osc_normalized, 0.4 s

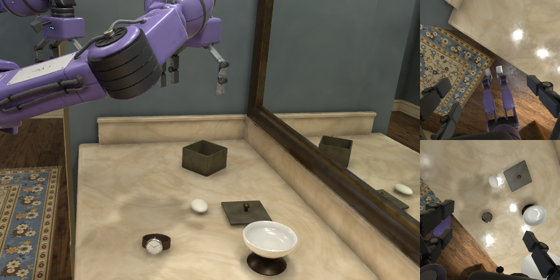R 449 -480 348, 0 0 -100, 0 -100 0, 128. L 488 -20 307, 0 0 -100, 0 -100 0, 128. Camera -386 -984 584, 83 45 -34, 49 -87 6

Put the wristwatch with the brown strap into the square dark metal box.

[-0.055, -0.045, -0.100, 0.000, 0.000, -0.111, -0.37, 0.000, 0.000, 0.000, 0.000, 0.000, 0.000, -1.00]
